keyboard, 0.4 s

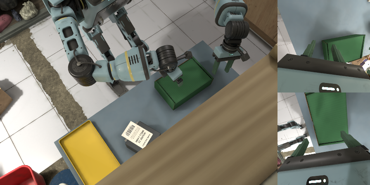R 92 984 527, 16 97 19, 58 6 -81, 108. L 313 1005 552, -12 93 -34, -95 -21 -23, 53. Base. Camera 1914, -5 91 41, 100 6 0

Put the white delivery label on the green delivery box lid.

R> a80 r4 s64 k11 q4 l7 x22 L> a34 r16 w13 k13 e24 l5 x28
